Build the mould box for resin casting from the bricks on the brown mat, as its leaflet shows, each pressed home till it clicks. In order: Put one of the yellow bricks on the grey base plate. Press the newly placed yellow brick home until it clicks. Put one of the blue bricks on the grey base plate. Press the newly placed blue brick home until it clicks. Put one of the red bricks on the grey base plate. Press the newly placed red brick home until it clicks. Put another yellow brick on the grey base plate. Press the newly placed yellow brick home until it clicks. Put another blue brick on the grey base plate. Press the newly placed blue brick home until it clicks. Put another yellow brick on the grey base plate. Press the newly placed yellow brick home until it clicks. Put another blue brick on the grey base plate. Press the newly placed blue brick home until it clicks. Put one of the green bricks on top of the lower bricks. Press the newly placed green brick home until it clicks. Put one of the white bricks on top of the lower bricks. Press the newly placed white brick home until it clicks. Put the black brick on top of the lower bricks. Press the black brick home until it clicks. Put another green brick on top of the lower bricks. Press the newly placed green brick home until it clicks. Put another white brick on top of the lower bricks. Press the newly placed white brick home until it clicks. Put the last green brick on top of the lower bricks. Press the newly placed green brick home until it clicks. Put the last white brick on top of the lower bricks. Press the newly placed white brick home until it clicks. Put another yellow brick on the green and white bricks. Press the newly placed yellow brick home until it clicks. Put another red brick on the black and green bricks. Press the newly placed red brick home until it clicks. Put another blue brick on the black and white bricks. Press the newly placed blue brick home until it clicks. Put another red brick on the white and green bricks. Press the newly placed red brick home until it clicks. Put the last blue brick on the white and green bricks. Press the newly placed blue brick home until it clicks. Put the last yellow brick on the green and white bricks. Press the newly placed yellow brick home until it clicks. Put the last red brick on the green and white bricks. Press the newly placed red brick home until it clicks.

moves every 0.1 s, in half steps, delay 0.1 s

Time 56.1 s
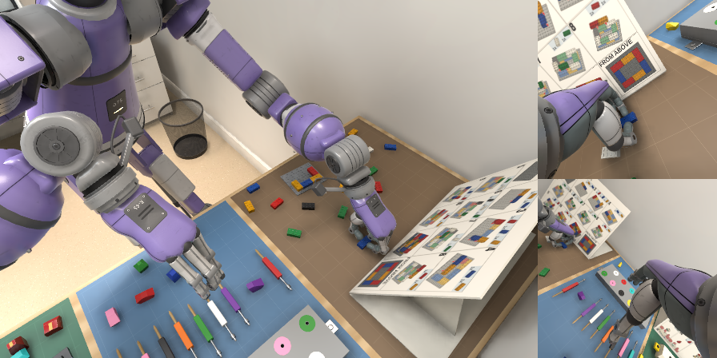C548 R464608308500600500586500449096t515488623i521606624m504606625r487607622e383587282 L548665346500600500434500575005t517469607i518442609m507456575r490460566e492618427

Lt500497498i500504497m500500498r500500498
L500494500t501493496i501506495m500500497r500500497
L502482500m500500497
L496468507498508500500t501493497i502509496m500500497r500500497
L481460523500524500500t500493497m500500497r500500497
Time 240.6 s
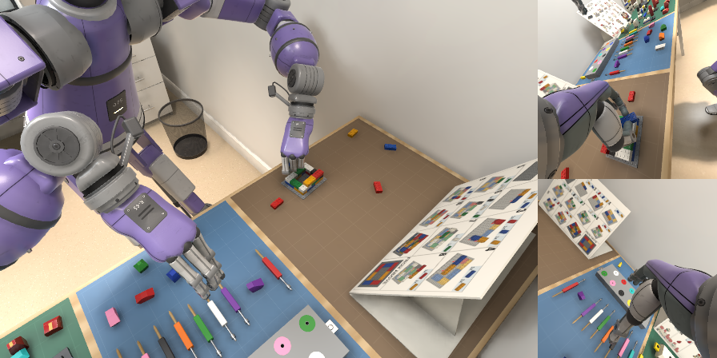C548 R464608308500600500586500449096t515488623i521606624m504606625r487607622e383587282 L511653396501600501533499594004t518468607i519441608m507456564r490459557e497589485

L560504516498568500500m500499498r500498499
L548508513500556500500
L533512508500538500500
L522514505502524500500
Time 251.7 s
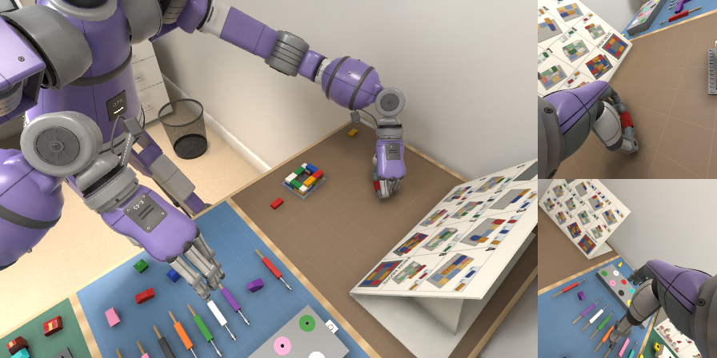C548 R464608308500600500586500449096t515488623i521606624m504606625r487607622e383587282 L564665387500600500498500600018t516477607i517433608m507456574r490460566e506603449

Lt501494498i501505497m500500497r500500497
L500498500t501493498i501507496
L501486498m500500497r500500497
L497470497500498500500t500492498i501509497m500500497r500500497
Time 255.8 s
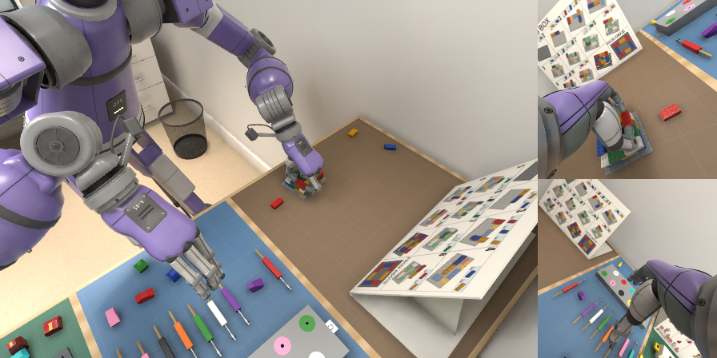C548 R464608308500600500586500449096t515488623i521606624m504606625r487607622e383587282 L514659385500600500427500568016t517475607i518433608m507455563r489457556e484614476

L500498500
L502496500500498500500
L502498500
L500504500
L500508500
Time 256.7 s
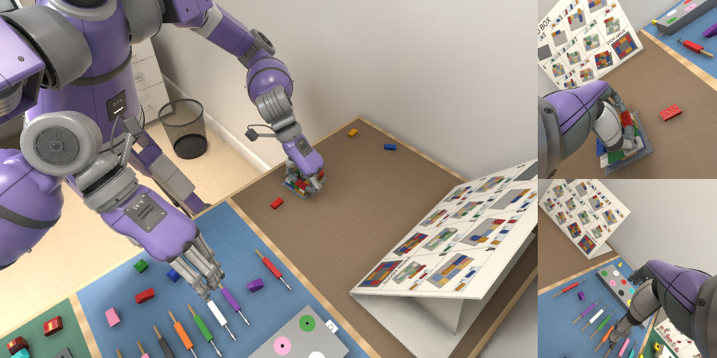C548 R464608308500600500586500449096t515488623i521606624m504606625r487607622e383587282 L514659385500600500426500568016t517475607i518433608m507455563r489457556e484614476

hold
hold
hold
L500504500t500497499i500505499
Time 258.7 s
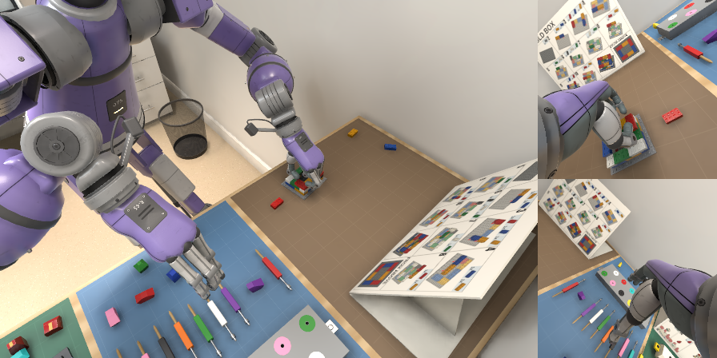C548 R464608308500600500586500449096t515488623i521606624m504606625r487607622e383587282 L514655385500600500426500568009t517471606i518436607m506457574r490460566e485613476

Lt500497500i500504501m500500501
Lt500496500
Lt500498500i500501500r500500499
Lt500499499i500503498m500500499
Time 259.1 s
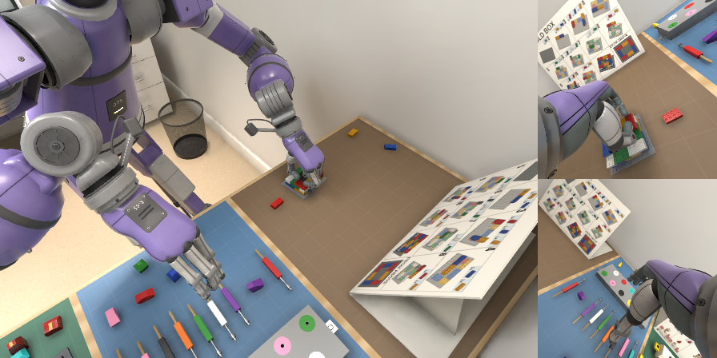C548 R464608308500600500586500449096t515488623i521606624m504606625r487607622e383587282 L514655385500600500426500568004t517467606i518440607m506457574r490460566e485613476

Lt500500501i500501500m500499500
Lt500501500i500501500
Lt500497499i500503499m500500499r500500499
Lt500499500i500499500m500500501r500500501
hold
Lm500500501r500500501
hold
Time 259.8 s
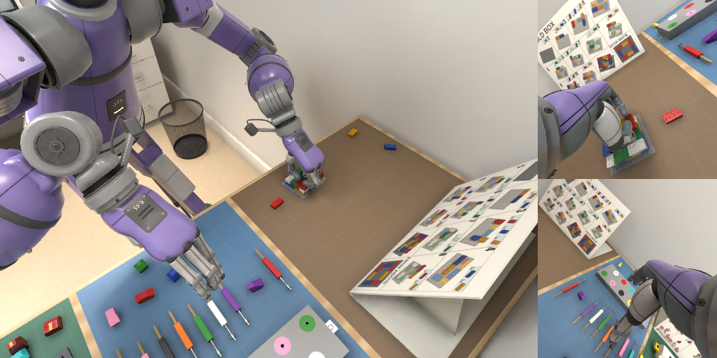C548 R464608308500600500586500449096t515488623i521606624m504606625r487607622e383587282 L514655385500600500427500568003t517466606i518440608m506456575r490460567e485613476

L500504502
L501512504500502500500
L499524504
L499532502
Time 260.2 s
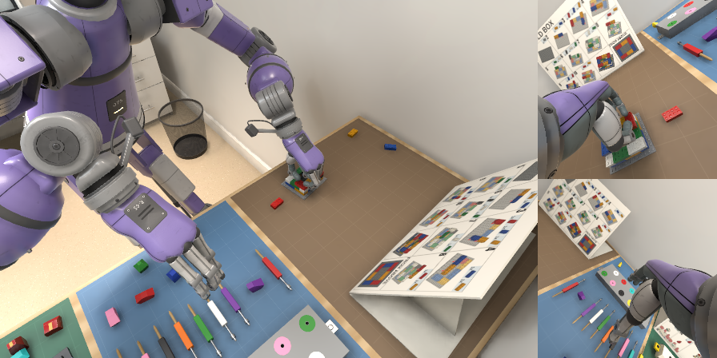C548 R464608308500600500586500449096t515488623i521606624m504606625r487607622e383587282 L515657385500600500427500568003t517466606i518440607m507456575r490460567e484613477

L497534503
L495534503i499498502
L495532503t501499501i500500501m500500498r500500498
Lt501497501i500503501m500500497r500500497
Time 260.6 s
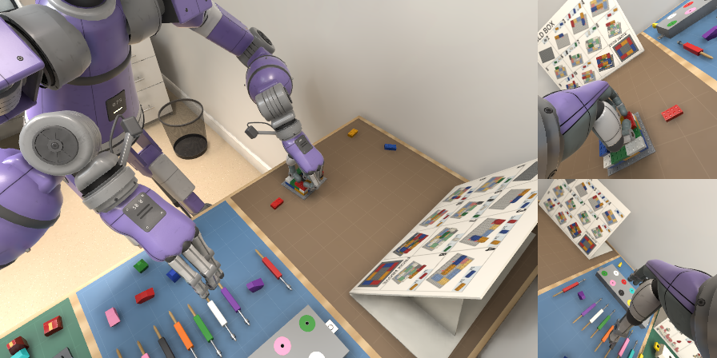C548 R464608308500600500586500449096t515488623i521606624m504606625r487607622e383587282 L515658385501600498427502568001t517464603i519440604m507456574r490460566e484613477

Lt501496501m500500497r500500497
Lm500500497r500500497
Li500502502m500500497r500500497
L493528504m500500497r500500497
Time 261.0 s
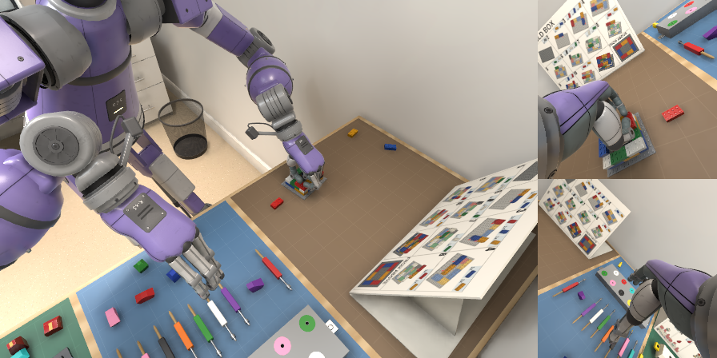C548 R464608308500600500586500449096t515488623i521606624m504606625r487607622e383587282 L515658385501600498427502568000t518462602i519442603m507456571r490460563e484613477

L495520503
L496512501m500500497r500499497
L498506500
L498502500t500501501i500501502m500500497r500499497
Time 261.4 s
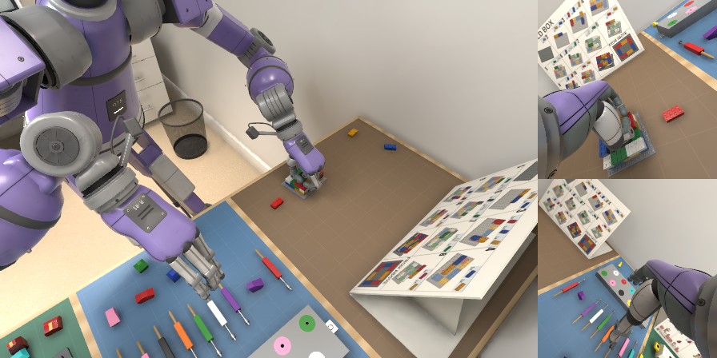C548 R464608308500600500586500449096t515488623i521606624m504606625r487607622e383587282 L515658385500600499427501568000t518460603i519443604m507456567r490459559e484613476

L498500500t500502501m500500497r500499498
Lt500503502i500500502m500499498r500499499
Lt499505503i499496503m500500506r500501506
Li499496503
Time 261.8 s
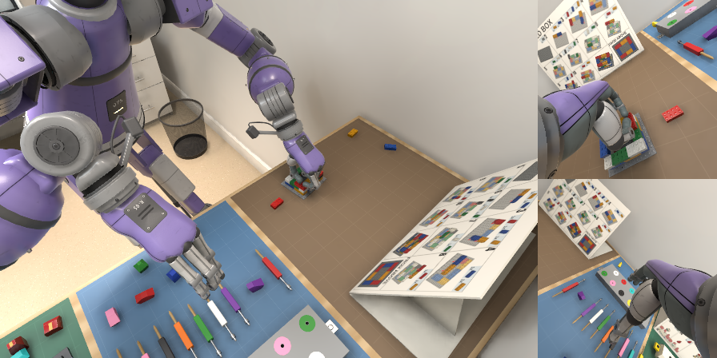C548 R464608308500600500586500449096t515488623i521606624m504606625r487607622e383587282 L515658385500600500427500568000t518462605i519443605m507456564r490458557e484613476

L498502500t499506502i498493503r500501506
L500490500t500512501i498488502r500500505
L505478503500496500500t499514501i497485502m499500502
L521470511500482500500t500509500i499490500m499500504
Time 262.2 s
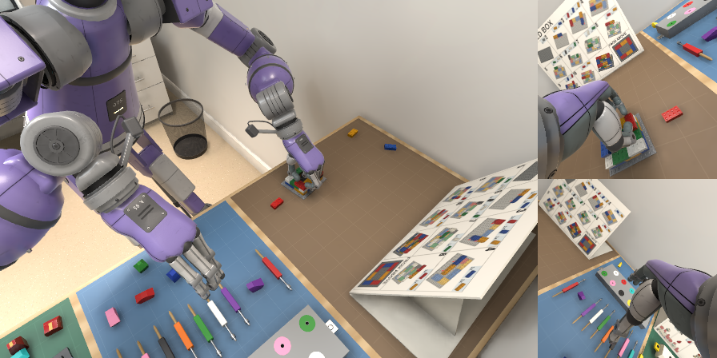C548 R464608308500600500586500449096t515488623i521606624m504606625r487607622e383587282 L515655385500600500427500568015t517474607i517431609m506456571r490459566e485613476

L538470522500464500500t500502500i500499499m500500503
L560480535500444500500t500498500
L574494544500430500500i500503500e501512479
L582502550502422500500i500502500e503516470
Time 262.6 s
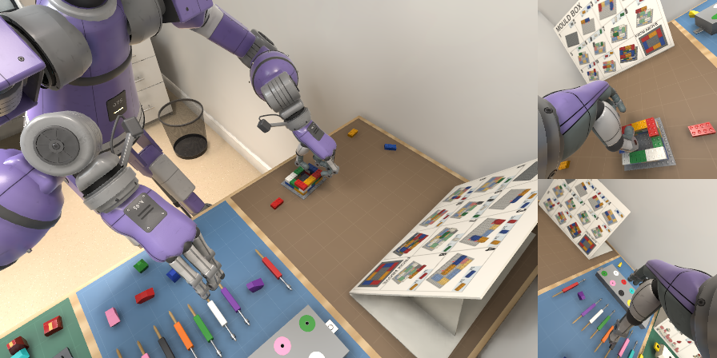C548 R464608308500600500586500449096t515488623i521606624m504606625r487607622e383587282 L524651390500600500410500544018t517476607i517430608m506456574r490459566e485614475

L587500551502418500500e505520460
L584500549502418500500e509520451
L584500549502420500500e514514447
L587500551501418498500e520510439
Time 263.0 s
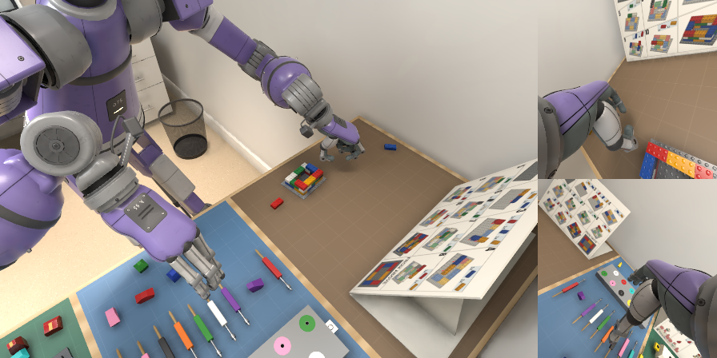C548 R464608308500600500586500449096t515488623i521606624m504606625r487607622e383587282 L541651401499600500401499488016t517475607i517431608m506456574r490459566e486617468

L586500549501418498500e526504436
L584500548500420500500
L584500549500420500500
L584502549502420500500
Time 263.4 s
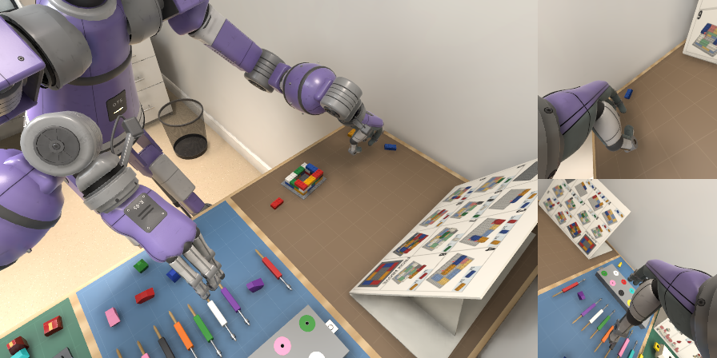C548 R464608308500600500586500449096t515488623i521606624m504606625r487607622e383587282 L561651413499600499428499430016t517475607i517431608m506456574r490459566e493617451

L584506549501422498500
L576518543501430498500
L565534538502440500500
L545546526502458500500
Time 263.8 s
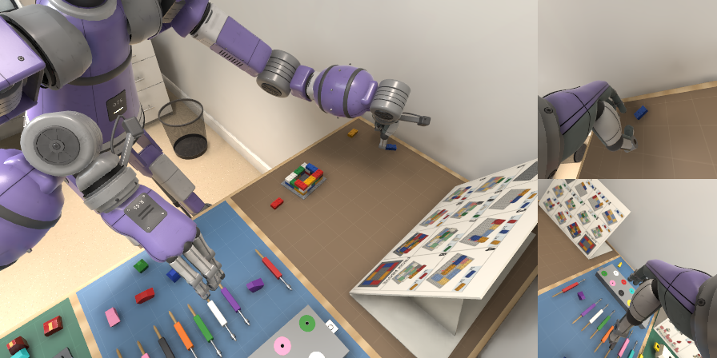C548 R464608308500600500586500449096t515488623i521606624m504606625r487607622e383587282 L576655422499600499471499404016t517475607i517431608m506456574r490459566e503608435

L529550516501472498500
L514534507
L505512503
hold
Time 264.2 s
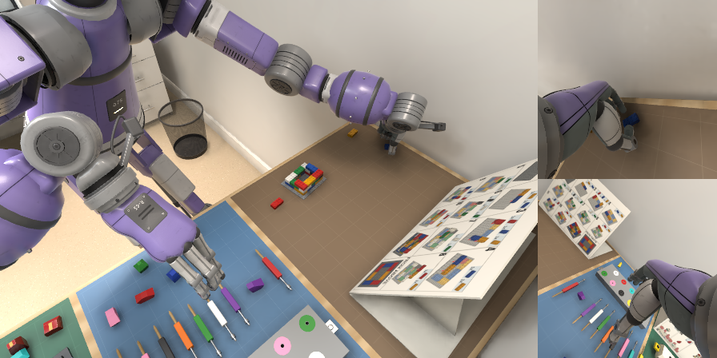C548 R464608308500600500586500449096t515488623i521606624m504606625r487607622e383587282 L580662424500600500483500401016t517475607i517431608m506456574r490459566e506602428

hold
L502512500500498500500t501496500i501505500
L501522498
Li501505500
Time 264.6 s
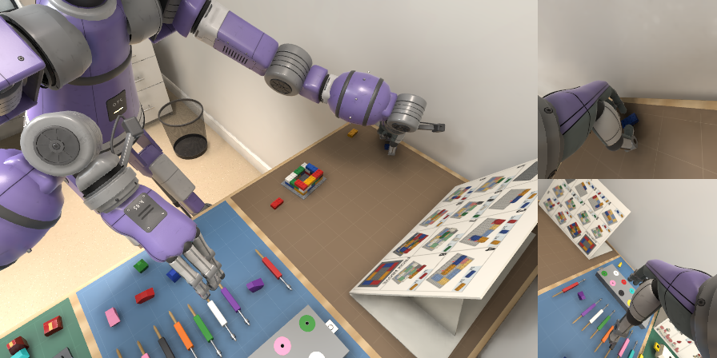C548 R464608308500600500586500449096t515488623i521606624m504606625r487607622e383587282 L580664424500600500484500401012t517472607i518435608m506456574r490459566e507601426

L500506500t500498500i500505500
Lt500498500i500505500
Lt500498500i501505500
Lt500497500i501505500
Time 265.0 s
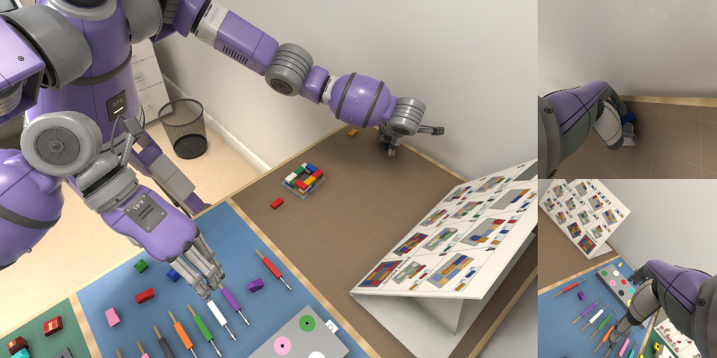C548 R464608308500600500586500449096t515488623i521606624m504606625r487607622e383587282 L580665424500600500484500401006t518470607i518440608m507456574r490459566e507601426

Lt500496500i501505500
Lt500499498i500502498r500500499
L500498500t501496497i501504497m500500497r500500497
L500488500t501493496i501507495
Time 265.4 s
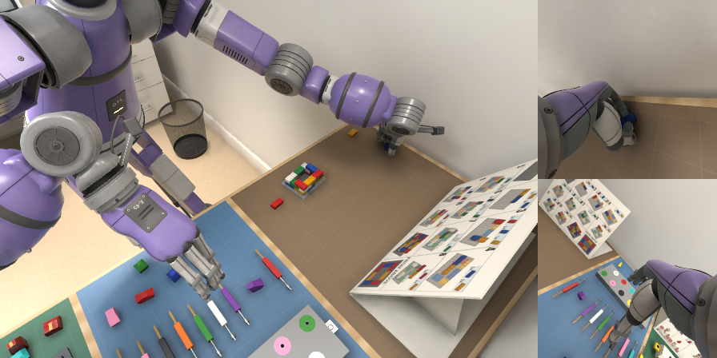C548 R464608308500600500586500449096t515488623i521606624m504606625r487607622e383587282 L580665424500600500484500401005t518469606i519442608m507456574r490459565e507601426

L498472500500502500500m500500497r500500497
L491454498500514500500t500493497i501509496m500500497r500500497
L482440492500528500500m500500497r500500497
L468446487500546500500m500500497r500500497e472544579
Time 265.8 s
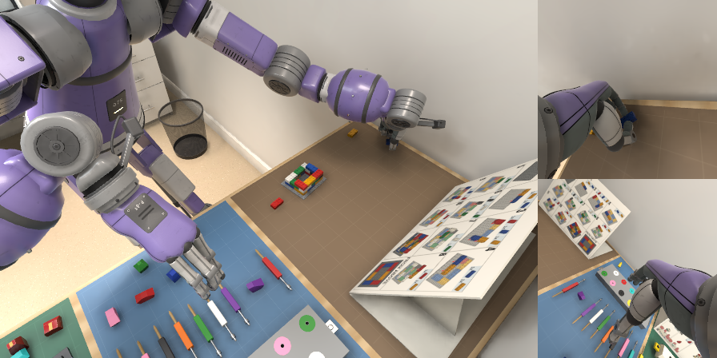C548 R464608308500600500586500449096t515488623i521606624m504606625r487607622e383587282 L579658424500600500478500403004t518468607i518441608m507456570r490459562e506604430

L456472480500564500500
L445494476500580502500m500500497r500499497
L442502473500586502500
L442500473500586502500
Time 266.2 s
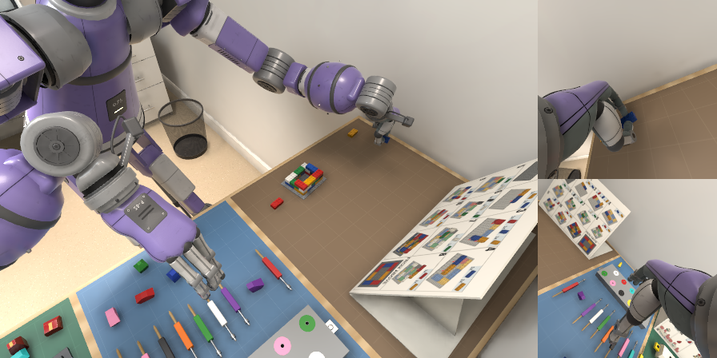C548 R464608308500600500586500449096t515488623i521606624m504606625r487607622e383587282 L570652419500600500436500423004t518468607i518441608m507456566r490459558e498613447

L442502473498586500500m500500497r500499498e465502595
L444502473498584500500
L442502473499586502500
L444500473500584502500
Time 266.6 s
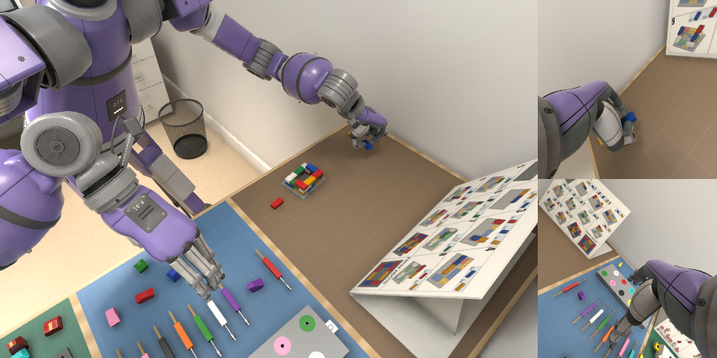C548 R464608308500600500586500449096t515488623i521606624m504606625r487607622e383587282 L558652414500600500404501473004t518468607i518441608m507456563r490457556e490615466

L444500474500584500500
L444500473498584500500
L446500474499584502500e498446560
L444500473499586502500e506442552
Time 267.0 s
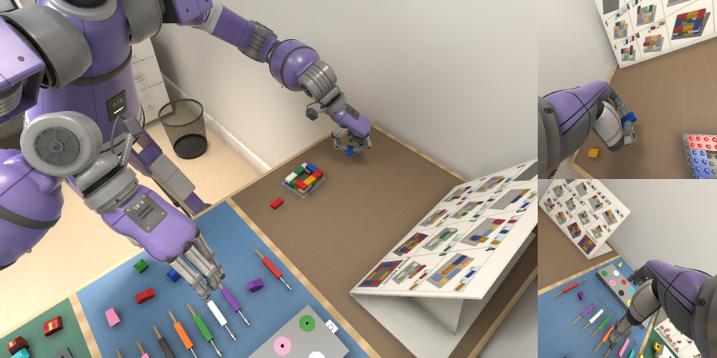C548 R464608308500600500586500449096t515488623i521606624m504606625r487607622e383587282 L545652407500600501408500540004t518468607i518441608m507456563r490457556e486606483

L446500474498584500500
L446502474498582500500
L449498475498582500500
L446500474499584502500
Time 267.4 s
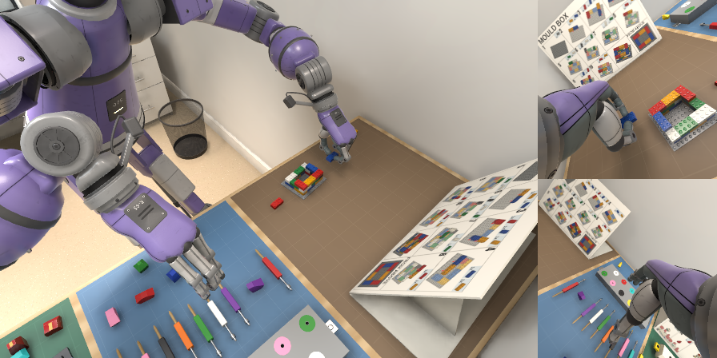C548 R464608308500600500586500449096t515488623i521606624m504606625r487607622e383587282 L534653403501600501440500580004t518468607i518441608m507456563r490457556e487598489

L446500474499584502500
L448500474499582502500
L448498474498584500500
L446500472498586500500
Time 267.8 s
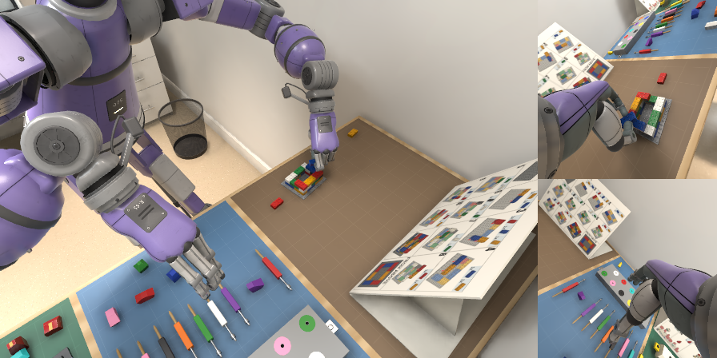C548 R464608308500600500586500449096t515488623i521606624m504606625r487607622e383587282 L523653397500600501496499600004t518468607i518441608m507456563r490457556e491595487

L446500472500584500500
L451502475500578502500
L455508478500570502500
L465512484500554500500
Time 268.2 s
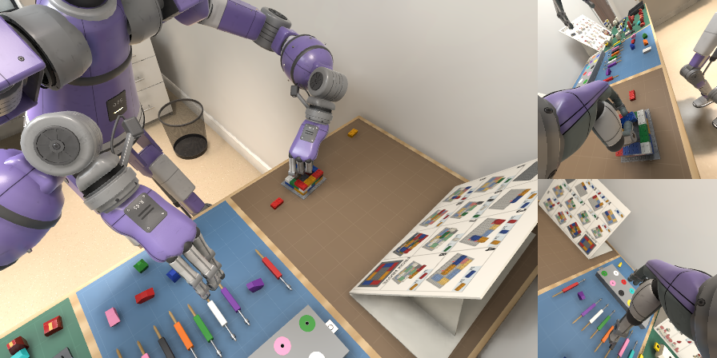C548 R464608308500600500586500449096t515488623i521606624m504606625r487607622e383587282 L511653391500600500556500583004t518468607i518441608m507456563r490457556e497601475

L476514487500536500500
L486512493500520500500
L495506497500508500500
L500502500
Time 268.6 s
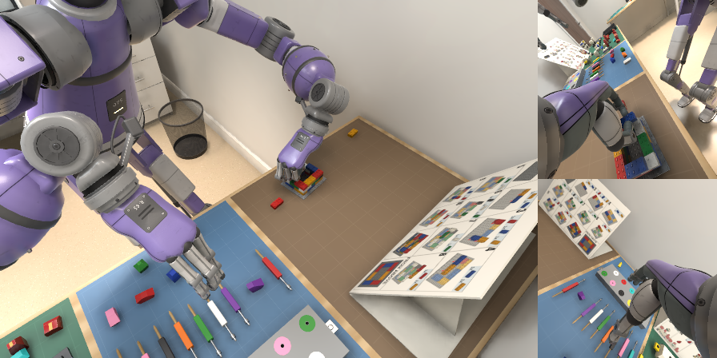C548 R464608308500600500586500449096t515488623i521606624m504606625r487607622e383587282 L508655389500600500570500571004t518468607i518441608m507456563r490457556e498603471

hold
hold
L500508502498502499500
L500514502497504497500
L502512500497502497500
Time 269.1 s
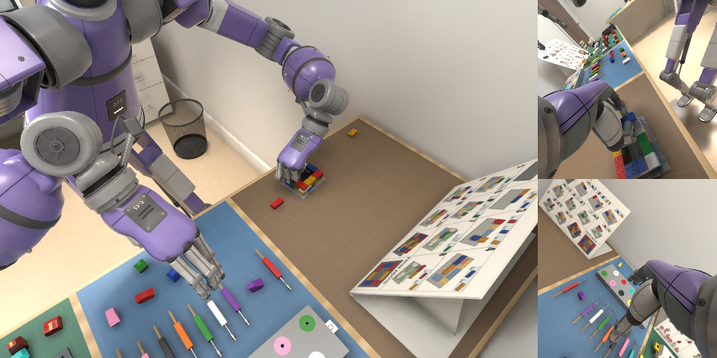C548 R464608308500600500586500449096t515488623i521606624m504606625r487607622e383587282 L508656390501600499571500571004t518468607i518441608m507456563r490457556e497604471

L503508497
L501508498
L500510498
L500510500
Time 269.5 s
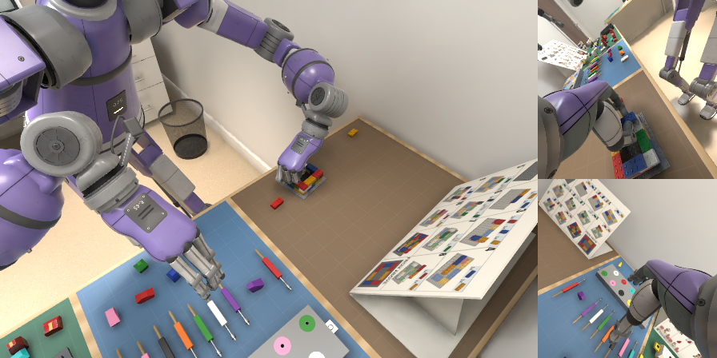C548 R464608308500600500586500449096t515488623i521606624m504606625r487607622e383587282 L508658389502600498571500570004t518468607i518441608m507456563r490457556e497604471

Lt499493496i502510494m500499500r500499500
L500498500
L500492500
hold
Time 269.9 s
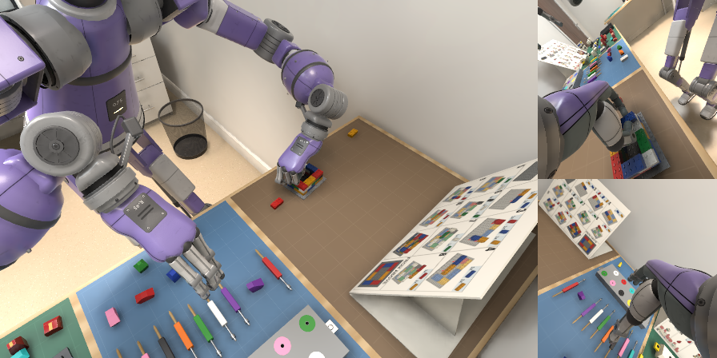C548 R464608308500600500586500449096t515488623i521606624m504606625r487607622e383587282 L508659389502600498571500570004t518468607i518441608m507455563r490457556e497604471

L500494500
L500498500
hold
hold
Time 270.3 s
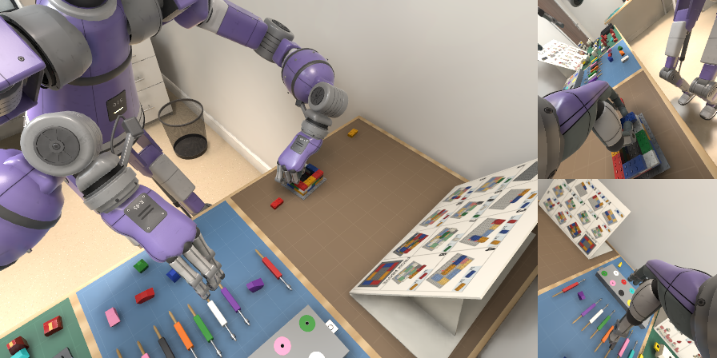C548 R464608308500600500586500449096t515488623i521606624m504606625r487607622e383587282 L508658389502600498571500570004t518468607i518441608m507455563r490457556e497604471

L500502500500502502500
L501506498502504501500
L501508498
L501506498
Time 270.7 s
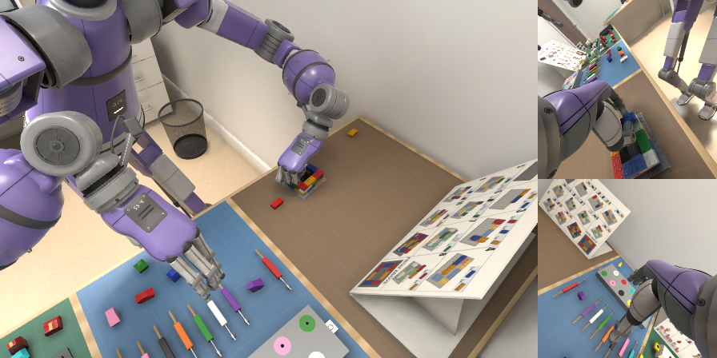C548 R464608308500600500586500449096t515488623i521606624m504606625r487607622e383587282 L508659389501600499572500569004t518468607i518441608m507455563r490457556e497605470

hold
L500502500
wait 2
L500498500500498500500
L500496498500496500500
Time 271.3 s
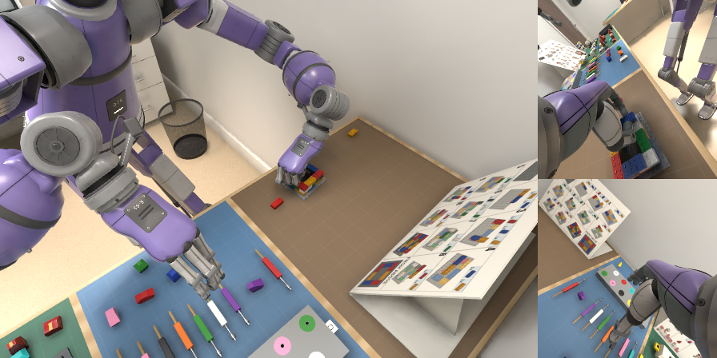C548 R464608308500600500586500449096t515488623i521606624m504606625r487607622e383587282 L508659389501600499572500569004t518468607i518441608m507455563r490457556e497605470

L500500498
L500506500
L500508500
hold
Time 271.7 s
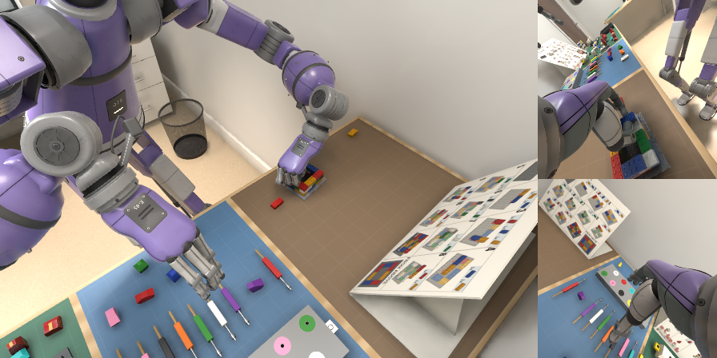C548 R464608308500600500586500449096t515488623i521606624m504606625r487607622e383587282 L508659389501600499571500570004t518468607i518441608m507455563r490457556e497605470

L500500500
L500492500
hold
hold
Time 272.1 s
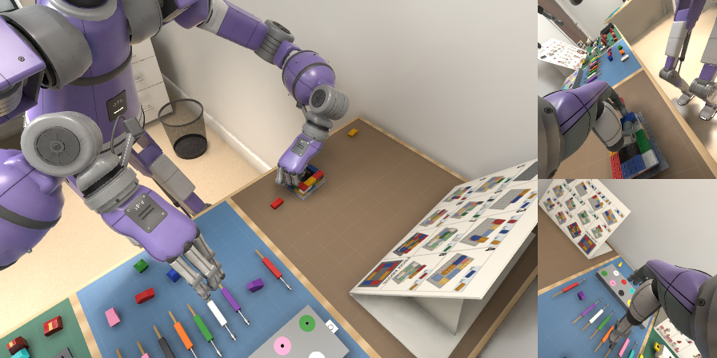C548 R464608308500600500586500449096t515488623i521606624m504606625r487607622e383587282 L508658388501600499571500570004t518468607i518441608m507455563r490457556e497605470

hold
L500502500t499495498i501508496
L500506500t500498499i501503499
Lt500501500i500499500
L500500500t500502500
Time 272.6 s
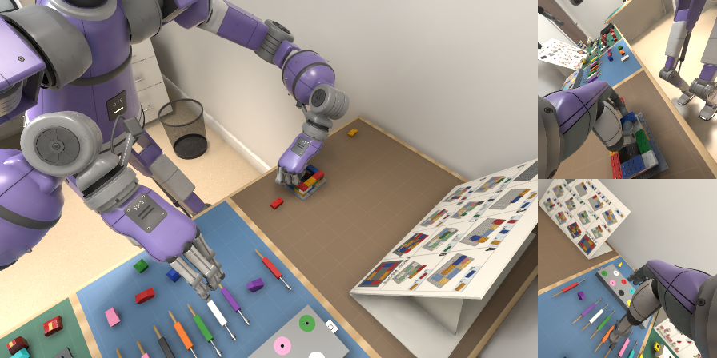C548 R464608308500600500586500449096t515488623i521606624m504606625r487607622e383587282 L508659389501600499571500570004t517468607i518441609m507455563r490457556e497605470

L500486500t500503501i499498500
L500474500t500503501i499498500
L502478500t500503500i500497500
Lt500500499i500497499m500501504r500502504
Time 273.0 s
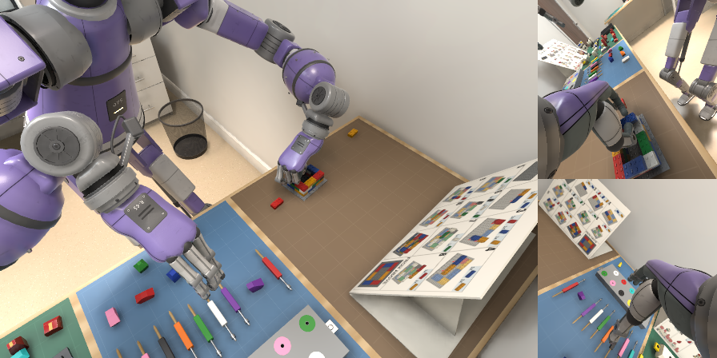C548 R464608308500600500586500449096t515488623i521606624m504606625r487607622e383587282 L508656389501600499571500570009t517471608i518439609m507455563r490457556e498604470

Lm500502507r500503506
Lm500502507r500503507
L498500500m500500506r500501505
Lm500499504r500500504
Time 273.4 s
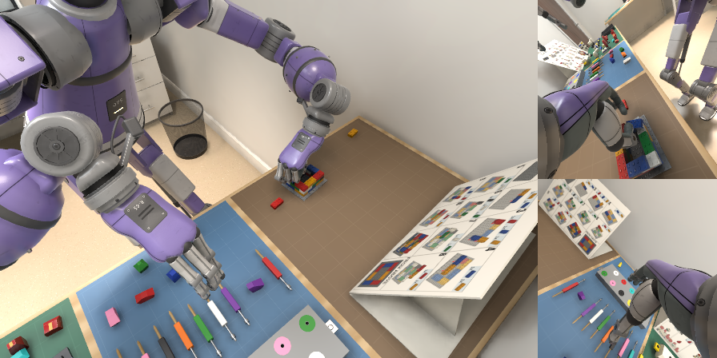C548 R464608308500600500586500449096t515488623i521606624m504606625r487607622e383587282 L508655388501600499571500570009t518471607i518436608m507457569r490460562e498604470

Lm500499503
L500498500
L502498501500510500500
L503498505500530500500
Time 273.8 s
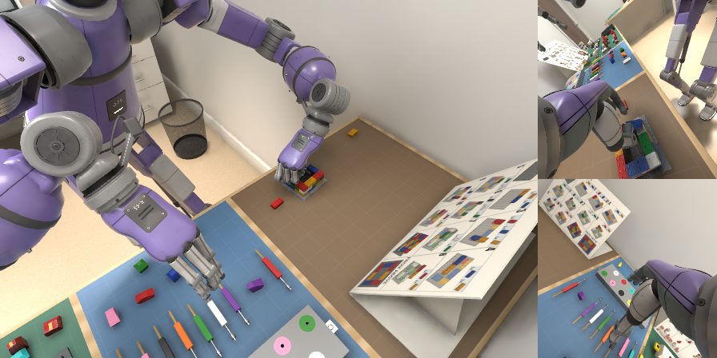C548 R464608308500600500586500449096t515488623i521606624m504606625r487607622e383587282 L508655389501600499571500570010t518471607i518436608m507456574r490460566e498604470

L504502507502546501500
L506502507502550501500
L503502505502540501500
L501504504
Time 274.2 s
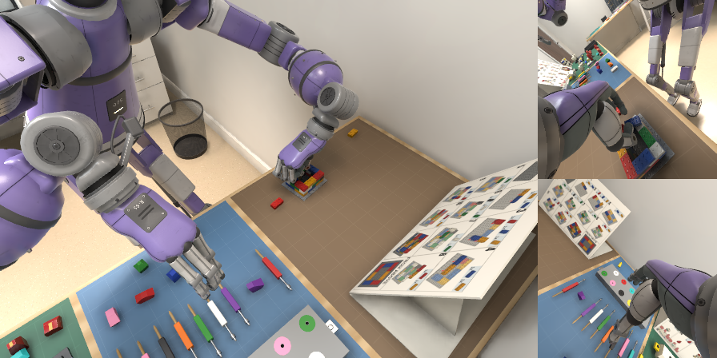C548 R464608308500600500586500449096t515488623i521606624m504606625r487607622e383587282 L509655390500600499589500545010t518471607i518436608m507456574r490460566e501604462

L500512502
L500522500500500500500
L500524500
L500514500
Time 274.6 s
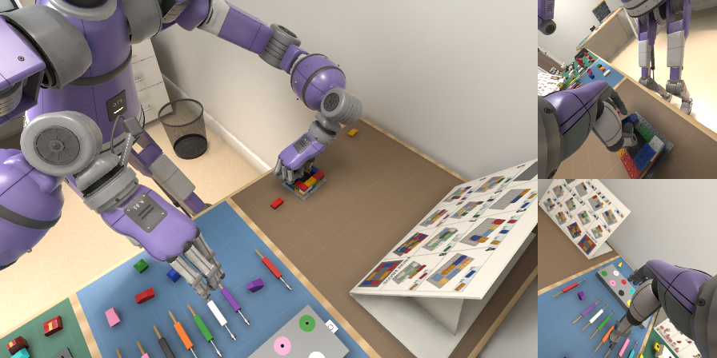C548 R464608308500600500586500449096t515488623i521606624m504606625r487607622e383587282 L509658390500600500591500541010t518471607i518436608m507456574r490460566e501605461

hold
hold
Lt500497500i500503500
Lt500495500i500505500
hold
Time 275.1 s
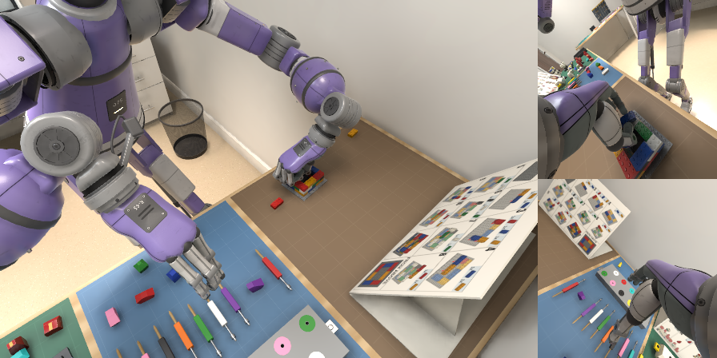C548 R464608308500600500586500449096t515488623i521606624m504606625r487607622e383587282 L509659390500600500591500541006t518468607i518438608m507456574r490460566e501605461

Lt500497500i501505500
Lt500500499i500502499
Lt501497497i501504497m500500498r500500498
Lt501494496i501507496m500500497r500500497
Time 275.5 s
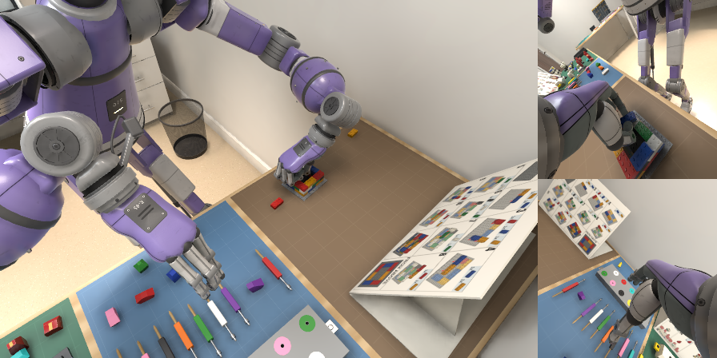C548 R464608308500600500586500449096t515488623i521606624m504606625r487607622e383587282 L509659390500600500591500541005t517468607i518440608m507456574r490460566e501605461

Lm500500497
Lt500493497i501508497m500500497r500500497
Lm500500497r500500497
Lt500492497m500500497
